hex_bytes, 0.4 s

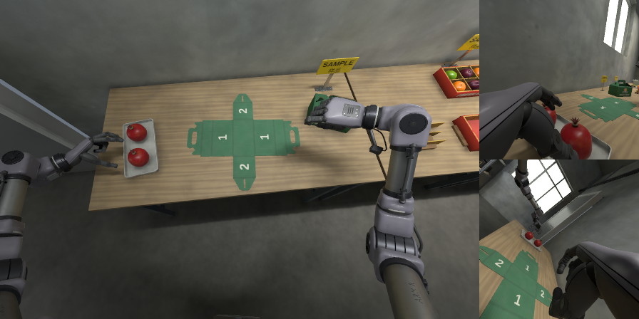R 229 523 325, -41 85 33, -88 -47 11, 13, tips 15 27 108, 23 66 110, 5 44 75, -11 40 67, -27 37 60. L -454 648 280, 76 64 8, -21 36 -91, 82, tips 15 1 125, 25 -95 127, 5 -97 125, -11 -40 66, -27 -38 59. Base. Head 3 69. Camera 744, 0 93 36, 100 0 0

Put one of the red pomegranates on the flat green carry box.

800800800800800800DF38008008008008008008008008008008008008008008007CF81A92A7FC80980917C800800800800800800800800800800800800800800800800800800800800
